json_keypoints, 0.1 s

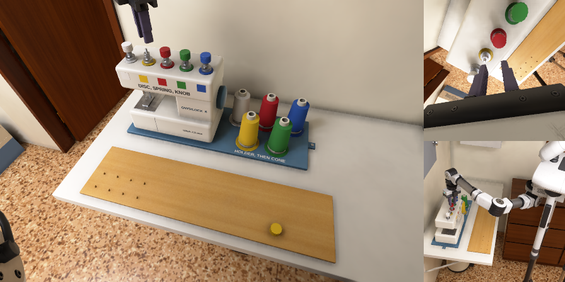R 725 255 321, 0 0 -100, -41 -91 0, 25. Base. Camera 342 -194 588, 54 37 -76, 55 -83 -1
{"arm": {"points": [724.7, 254.1, 440.8, 734.2, 275.4, 320.9, 715.7, 233.8, 320.7]}, "base": [0.0, 0.0, 0.000]}

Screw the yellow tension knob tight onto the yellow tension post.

{"arm": {"points": [710.8, 202.8, 426.8, 717.4, 225.2, 306.9, 704.5, 181.6, 306.7]}, "base": [-0.1, -0.1, 0.000]}
